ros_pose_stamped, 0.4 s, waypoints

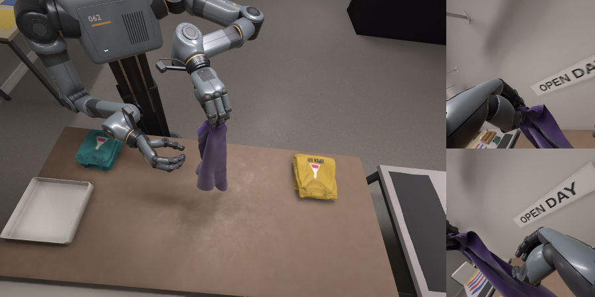R 589 -5 491, 37 91 -19, 93 -37 1, 18, tips 17 31 123, 25 65 124, 6 67 124, -14 66 121. L 614 96 626, 53 -2 -85, -85 0 -53, 0, tips 17 -45 120, 25 -59 124, 6 -58 123, -13 -54 121. Base. Camera 908 -82 1085, -39 30 -87, 50 86 7
right_pose: {position: {x: 0.5892, y: -0.0048, z: 0.4905}, orientation: {x: -0.638, y: -0.434, z: -0.529, w: 0.354}}
right_gripper: {position: 0.0183}
right_thumb: {thumb_x: 0.0173, thumb_y: 0.0309, thumb_z: 0.1226}
right_index: {index_x: 0.0251, index_y: 0.0646, index_z: 0.1240}
right_middle: {middle_x: 0.0056, middle_y: 0.0667, middle_z: 0.1242}
right_ring: {ring_x: -0.0143, ring_y: 0.0663, ring_z: 0.1211}
left_pose: {position: {x: 0.6140, y: 0.0958, z: 0.6258}, orientation: {x: -0.678, y: 0.681, z: -0.203, w: 0.187}}
left_gripper: {position: 0.0000}
left_thumb: {thumb_x: 0.0166, thumb_y: -0.0451, thumb_z: 0.1202}
left_index: {index_x: 0.0246, index_y: -0.0586, index_z: 0.1239}
left_middle: {middle_x: 0.0056, middle_y: -0.0581, middle_z: 0.1234}
left_ring: {ring_x: -0.0132, ring_y: -0.0538, ring_z: 0.1212}
base: {forward: 0.0000, left: 0.0000, turn_left: 0.000}

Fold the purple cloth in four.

right_pose: {position: {x: 0.6068, y: 0.0369, z: 0.5138}, orientation: {x: -0.630, y: -0.399, z: -0.565, w: 0.354}}
right_gripper: {position: 0.0176}
right_thumb: {thumb_x: 0.0170, thumb_y: 0.0286, thumb_z: 0.1236}
right_index: {index_x: 0.0251, index_y: 0.0650, index_z: 0.1243}
right_middle: {middle_x: 0.0056, middle_y: 0.0652, middle_z: 0.1244}
right_ring: {ring_x: -0.0145, ring_y: 0.0665, ring_z: 0.1212}
left_pose: {position: {x: 0.6142, y: 0.0949, z: 0.6259}, orientation: {x: -0.678, y: 0.681, z: -0.203, w: 0.187}}
left_thumb: {thumb_x: 0.0205, thumb_y: -0.0621, thumb_z: 0.1124}
left_index: {index_x: 0.0236, index_y: -0.0443, index_z: 0.1181}
left_middle: {middle_x: 0.0056, middle_y: -0.0519, middle_z: 0.1206}
left_ring: {ring_x: -0.0132, ring_y: -0.0537, ring_z: 0.1212}
